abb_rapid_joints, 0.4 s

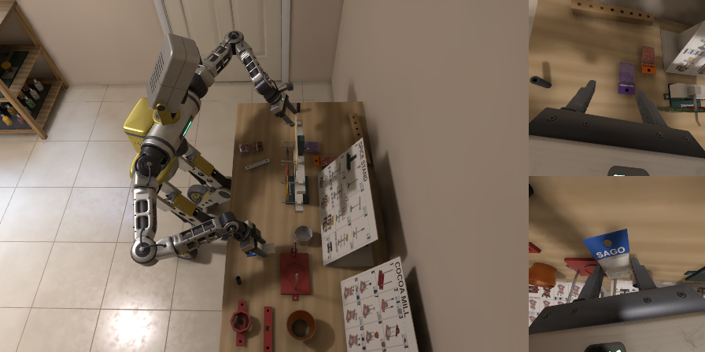R joints 61 68 -65 112 59 -65 20, 509 -303 67, 54 5 -84, -39 90 -19, 49. L joints 111 77 -113 128 58 -62 -111, 464 301 136, 64 0 -76, 11 -99 9, 72. Torso joints 282. Base. Camera 720 -801 1402, -19 51 -84, 95 30 -4
T_ROB_R: MoveAbsJ [60.9,67.5,-65.4,111.6,58.6,-65.4,19.6], vmax, fine, tool0;
T_ROB_R: g_MoveTo 49.4;
T_ROB_L: MoveAbsJ [110.8,77.3,-112.6,128.5,57.8,-62.0,-111.3], vmax, fine, tool0;
T_ROB_L: g_MoveTo 72.4;
Set_torso [281.5];
Set_base [0.0,0.0,0.0];

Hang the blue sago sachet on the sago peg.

T_ROB_R: MoveAbsJ [64.2,64.9,-70.4,114.2,52.6,-65.1,8.4], vmax, fine, tool0;
T_ROB_R: g_MoveTo 47.7;
